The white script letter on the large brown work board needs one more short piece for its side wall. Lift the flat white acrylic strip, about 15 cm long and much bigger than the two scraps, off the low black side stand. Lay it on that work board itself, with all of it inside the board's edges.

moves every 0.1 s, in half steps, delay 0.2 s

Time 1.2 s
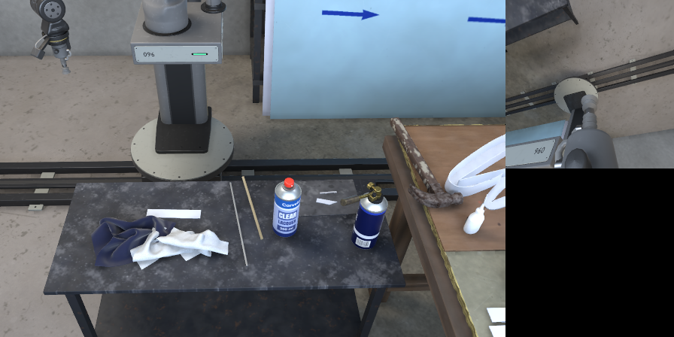C544 R365698552502600494400502503040e406583595

hold
R507502495498498500500
R518504484496496499500
R534510468494492501500
R553516450490488501500
R566522440486484500500
R571524437484484500500
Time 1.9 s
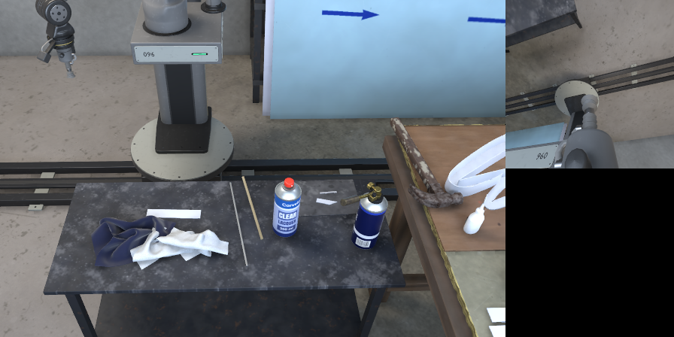C544 R371700547501600491400501498040e407583594

R573526435484484502500
R573528435486484502500
R573530435486482502500
R571530435486482502500
R571532437486484502500
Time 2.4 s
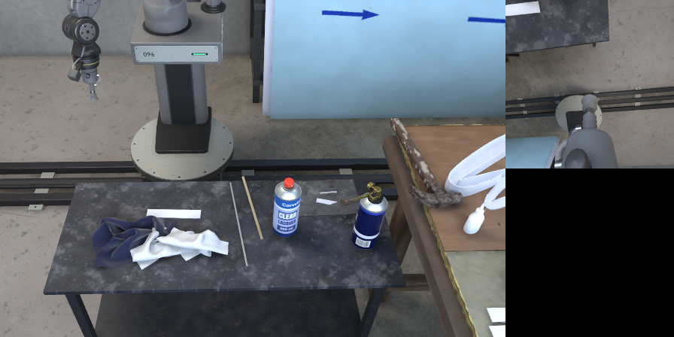C544 R393708527503597476402498481040e409587584

R571534437485484504500
R569536438485484504500
R569538438485484504500
R569540438487484504500
R568544440487484506500
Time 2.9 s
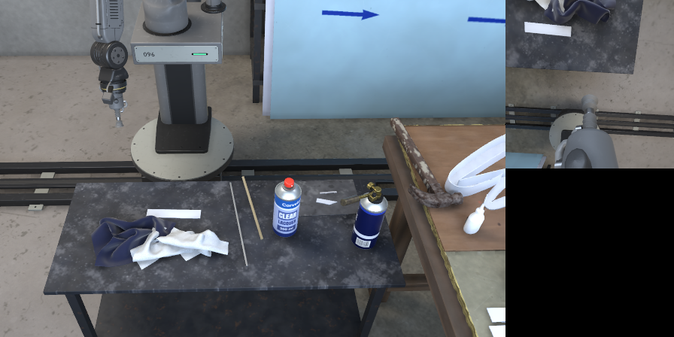C544 R412718510504593464406491466040e412596571

R566546440487486506500
R564548440487486506500
R564552444489484507500
R562554446489484507500
R559556447489486507500
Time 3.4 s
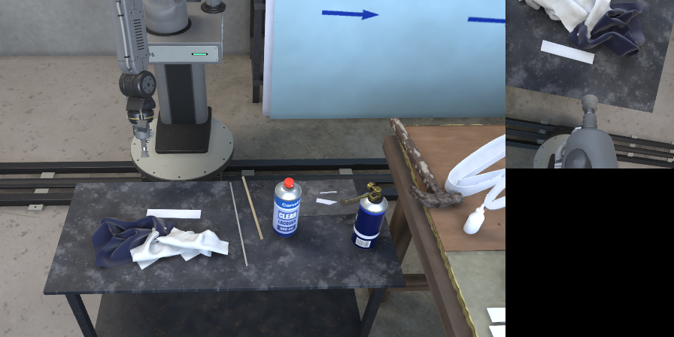C544 R431731493505589455413481454040e421611557

R555560451491486507500
R543552463493488505500e540558473
R525536477496492503500
R514518488
hold
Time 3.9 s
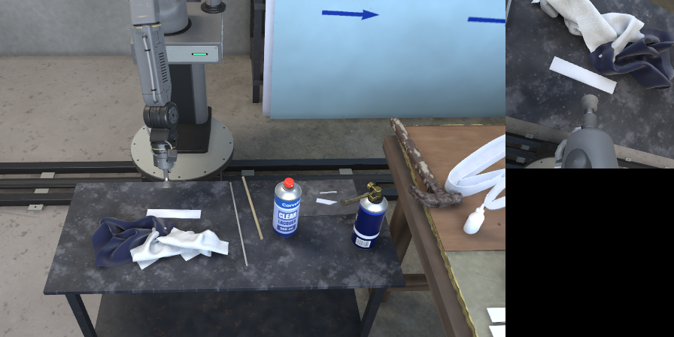C544 R443745482506586449420474446040e431625549

hold
R500500500
R501504494506500501500
R504508488514500502500
R507512481524500503500
R509516475532500504500
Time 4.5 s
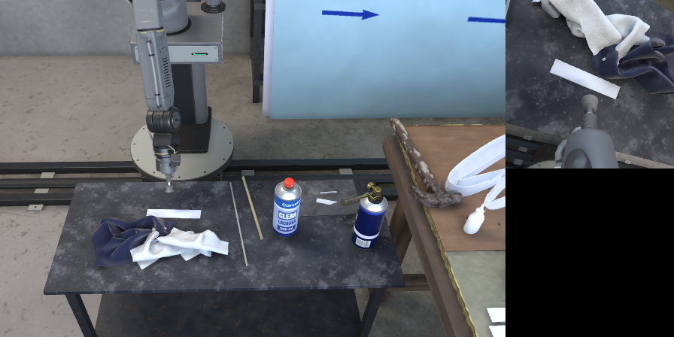C544 R444746480505587451421474445040e434628548

R512522473536500505500
R511524475536500505460
R509528479536500503500
R506532485536500503500
R503534490528500504500
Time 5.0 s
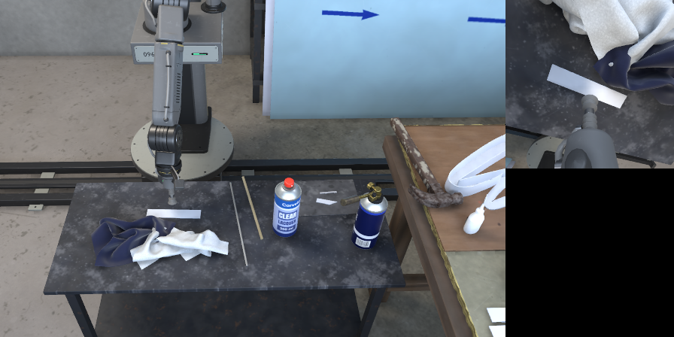C544 R447752473502598481421490439040e448646546

R503532496518500502500
R502526500508500501500
R500520500502500500500
R500512498
hold
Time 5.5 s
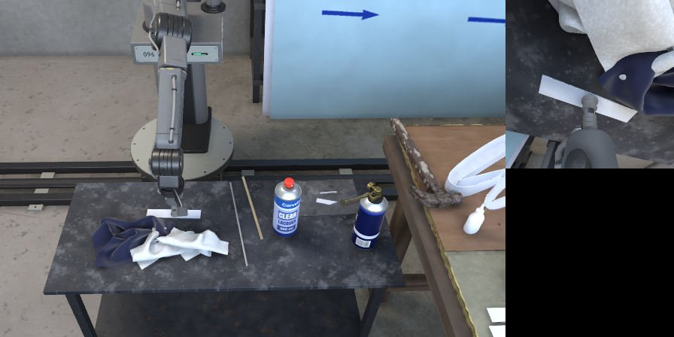C544 R448760472500600500421500438000e446664545

hold
R500494502
R500472502
R502436502498500498500
R505408507494500497500
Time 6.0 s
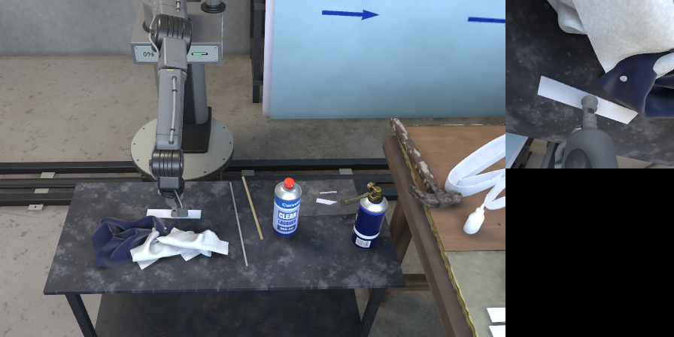C544 R448760472500600500421500438000e446663545

R508396513492500497500
R512394520490500497500
R513396524487500494500
R518398531485500492500
R521402537485500492500
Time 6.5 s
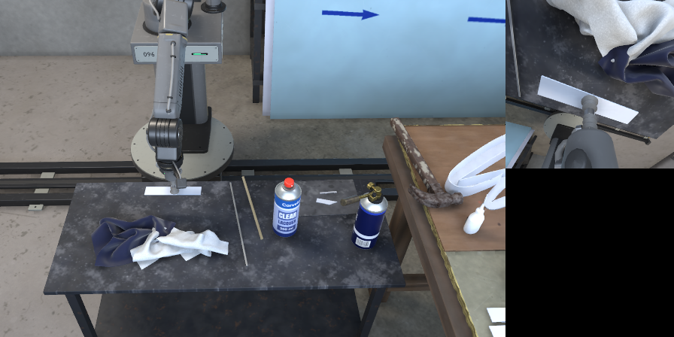C544 R450733475503600492421498438000e450629551

R525406544485500494500
R529410552483500494500
R533414557483500492500
R536422563485500492500
R539430570485500492500
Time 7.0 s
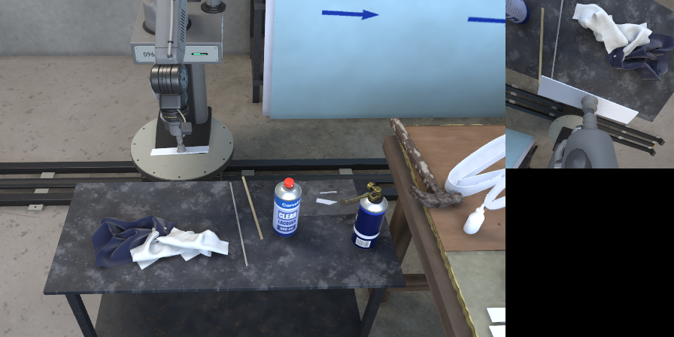C544 R457707487510596476421493439000e450600568

R544438576485500494500
R546446579485500494500
R546456581487500494500
R544464578491500495500
R535478559494500497500
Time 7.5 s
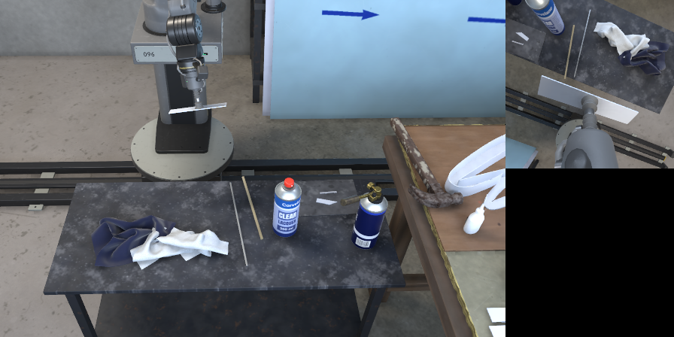C544 R468690506516591462420489440000e448585587

R523488539496500497500
R512494518
hold
hold
hold
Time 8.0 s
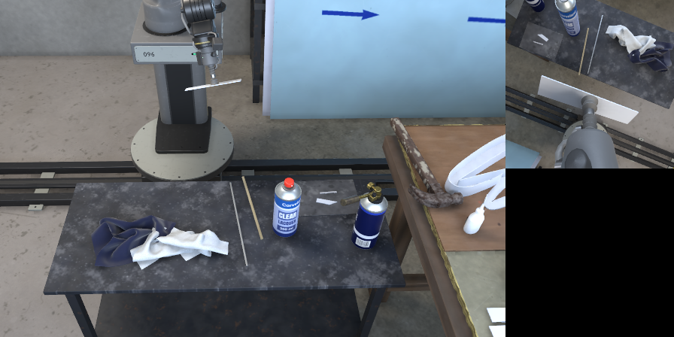C544 R476684520519588457420488441000e448579600

hold
B500504500
B500511500
B500518500
B500525500
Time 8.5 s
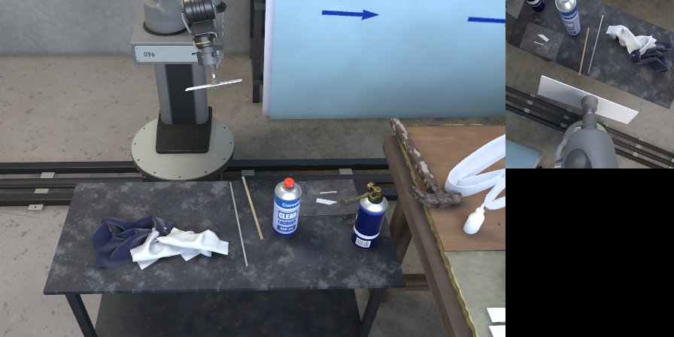C544 R477684520519588457420489441000e450579600

B500533500
B500540500
B500545499
B500550499
B500555500
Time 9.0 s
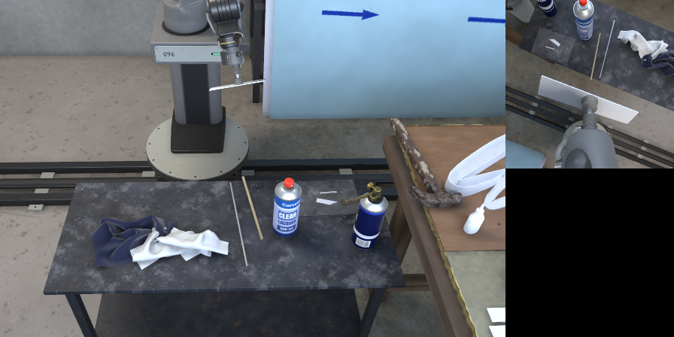C544 R497684520519588457420488441000e469579601

B500560500
B500563499
B500566499
B500568500
B500570500
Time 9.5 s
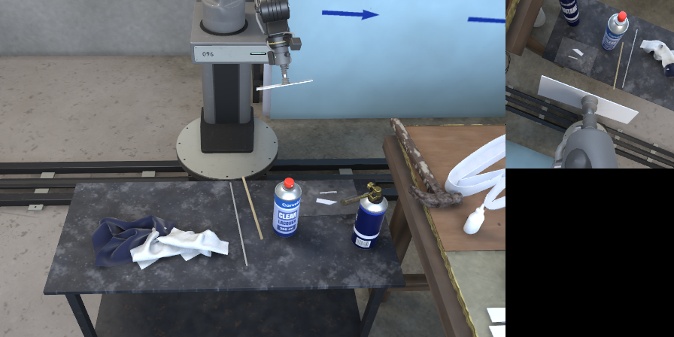C544 R530684522519588457420488441000e502579602

B500570500
B500569499
B500568499
B500567500
R500500502 B500564500
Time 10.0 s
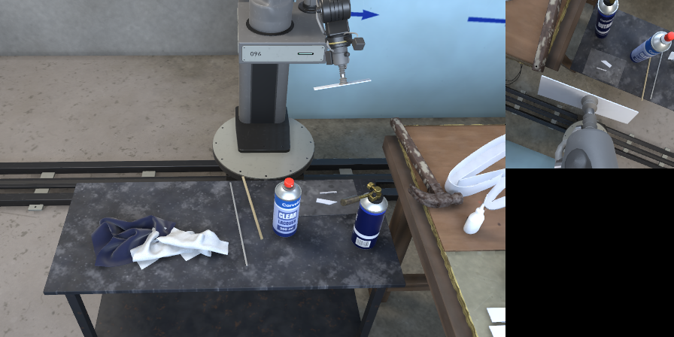C544 R569684523519588457420488441000e541579604

B499560499
B499556499
R500500500 B500552500
B500546500
B500540500
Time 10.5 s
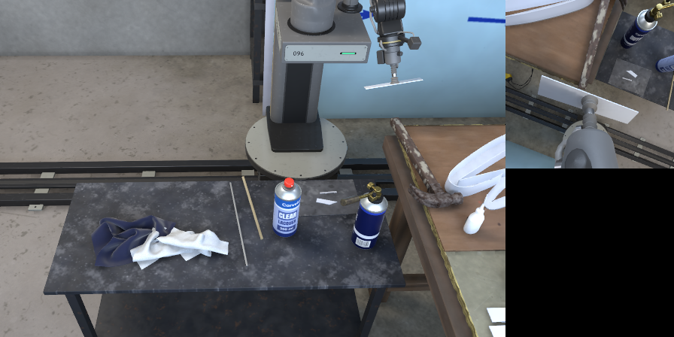C544 R599684524519588457420488442000e568579605

B500534500
B500527500
B500520500
B500512500
hold
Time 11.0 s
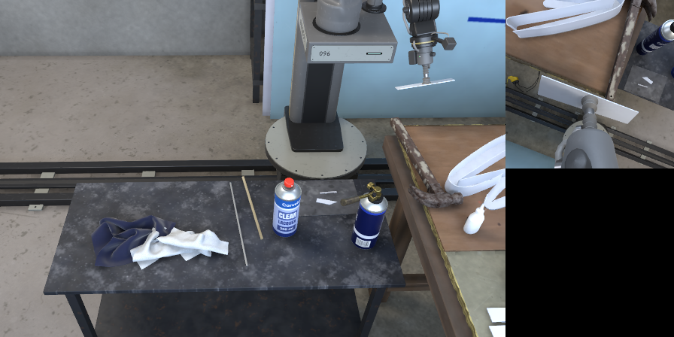C544 R619685525519588457420488442000e591579605

hold
hold
hold
hold
R509504491504500503500
R521510481511500506500
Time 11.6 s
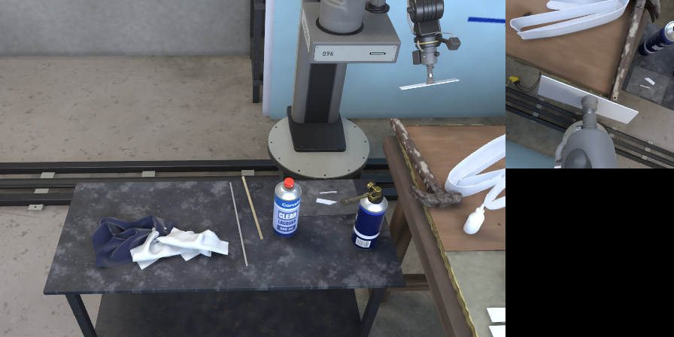C544 R620685525519588457420488442000e592579605

R539524467521500509500
R550536454527500512500
R553548448530500514500
R551556452530500514500
R544566459531500512500
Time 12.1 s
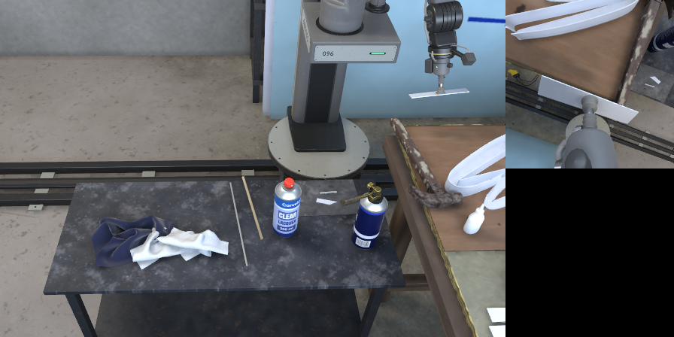C544 R629691516511596473420493440000e608591593

R534574468531500512500
R521578481523500509500
R509572493511500506500
R502554500
R500538500500500500500
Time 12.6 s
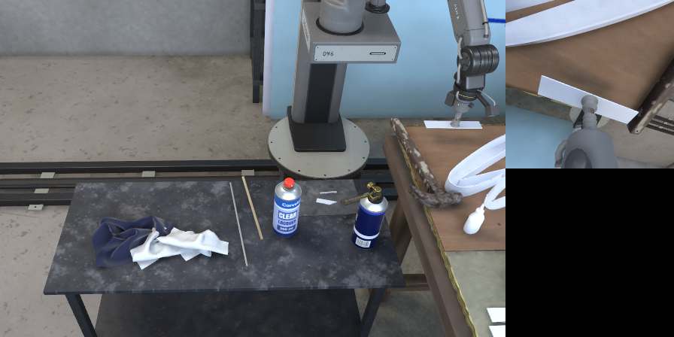C544 R638708508501600498421499439000e618610578

R498524500
R500516500
R500510500
hold
hold
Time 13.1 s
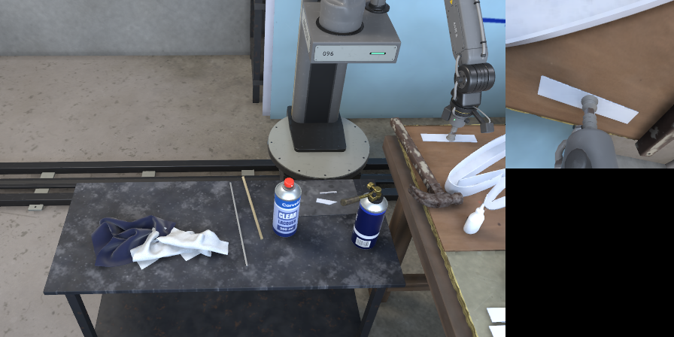C544 R638718508500600499421499439000e620616575

R500508500502500500530
hold
hold
hold
hold
hold
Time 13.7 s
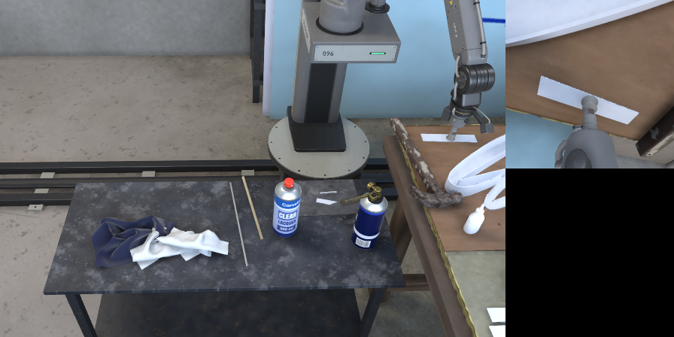C544 R638718508500600500421500439040e620616575

hold
hold
R500494502
R500482502
R499468504494500497500
R497454506485500492500
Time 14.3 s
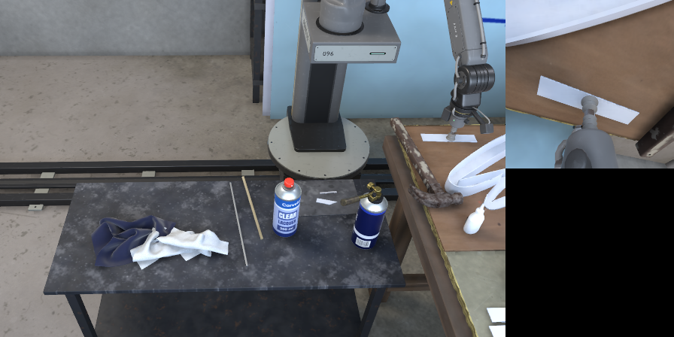C544 R638717508500600500421500439040e620615575

R494444511476500487500
R492440515472500486500
R489442521472500486500
R486444526472500484500
R486448528474500484500
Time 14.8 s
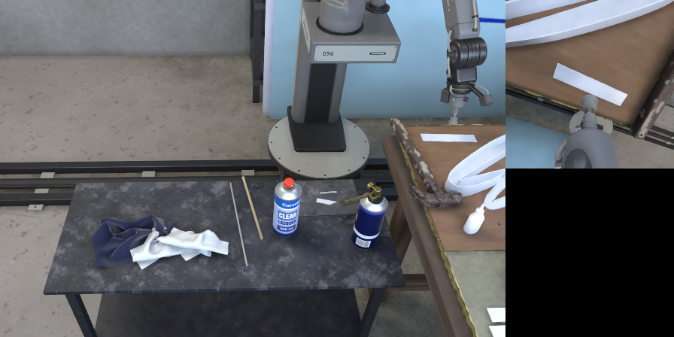C544 R637704511509598481421496439040e615602584

R484452528476500487500
R487462524479500489500
R489476519485500494500
R495488509492500497500
hold
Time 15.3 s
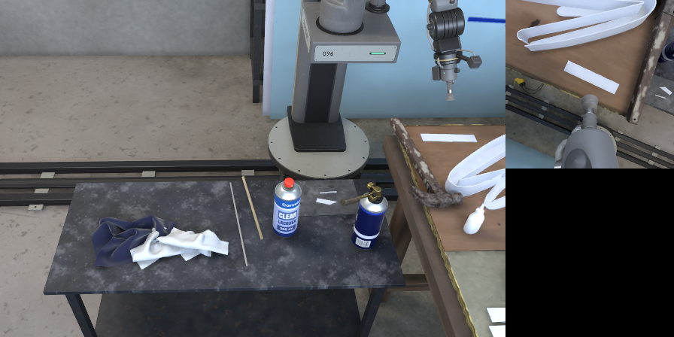C544 R633691518521589459420492441040e602586596

hold
R500500500500500500500
hold
hold
hold
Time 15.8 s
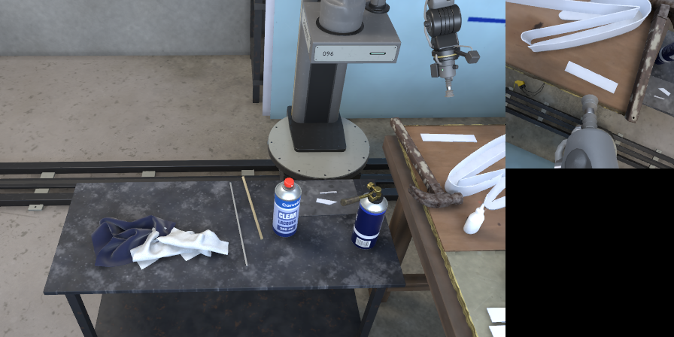C544 R633690519522588457420491441040e600585598

hold
hold
hold
hold
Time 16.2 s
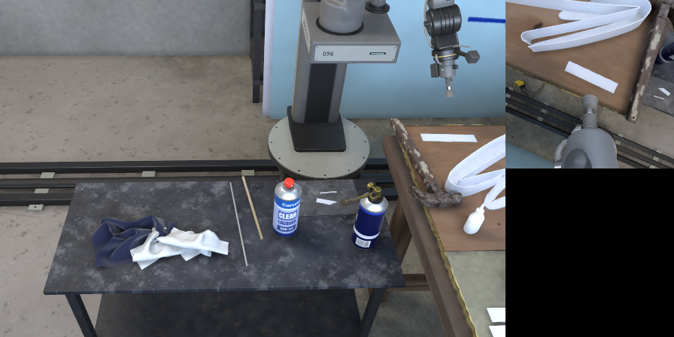C544 R633690519522588457420491441040e600585598

hold
hold
hold
hold
hold
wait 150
done
